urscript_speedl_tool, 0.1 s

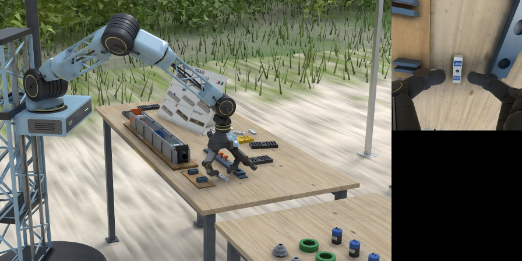R 103 900 2331, 1 100 1, 88 -1 48, 36, tips 0 -31 158, 30 125 156, 0 28 160, -30 125 157. Base. Camera 925, 0 30 96, 100 0 0

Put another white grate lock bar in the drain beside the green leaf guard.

speedl(in_tool([-0.002, 0.001, 0.028, 0.00, 0.00, 0.00]), a=5)
rq_move(197)
set_thumb([0.000, 0.030, 0.000])
set_index([0.000, 0.000, 0.000])
set_middle([0.000, -0.014, 0.000])
set_ring([0.000, 0.000, 0.000])
set_base([0.000, 0.000, 0.00])
